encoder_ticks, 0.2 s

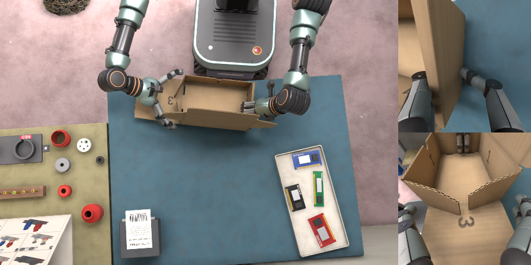R joints 32 18 57 68 -94 -3, 583 -214 903, 6 80 -60, 100 -8 0, 126, tips 0 -94 133, 12 92 135, -12 92 134. L joints 40 -13 56 12 -94 -81, 603 31 881, -3 -37 -93, 1 93 -37, 3, tips 0 -1 143, 12 -21 145, -12 -21 145. Torso joints 767. Base. Camera 877 -123 2161, -15 -1 -99, -7 100 0
2410,2256,2700,2825,974,2012,126,0,-94,133,12,92,135,-12,92,134,2498,1898,2686,2182,973,1122,3,0,-1,143,12,-21,145,-12,-21,145,767,0,0,2048

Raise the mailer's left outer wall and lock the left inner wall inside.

2393,2264,2744,2836,965,2038,126,0,-87,138,12,84,141,-12,84,141,2497,1898,2689,2184,972,1122,0,0,-23,128,12,-1,138,-12,-1,138,767,0,0,2048
